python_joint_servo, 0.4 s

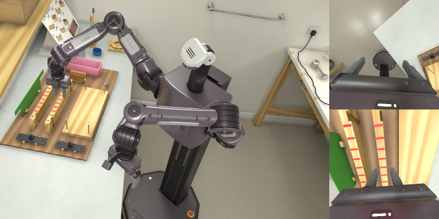R joints 4 124 -37 96 -54 31 59, 318 -610 123, 0 1 -100, -57 82 1, 36. L joints 143 6 -127 80 -74 57 154, 510 51 327, 0 0 -100, 0 -100 0, 110. Torso joints 731. Base. Camera 990 458 1280, -61 -38 -69, -65 74 17
right.servo_j([0.061, 2.172, -0.648, 1.671, -0.945, 0.550, 1.022])
right.gripper.move(0.036)
left.servo_j([2.500, 0.101, -2.220, 1.389, -1.293, 0.992, 2.684])
left.gripper.move(0.110)
torso.move(0.731)
base.move(0.000, 0.000, 0.000)

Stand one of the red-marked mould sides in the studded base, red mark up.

right.servo_j([0.054, 2.158, -0.655, 1.661, -0.933, 0.536, 1.016])
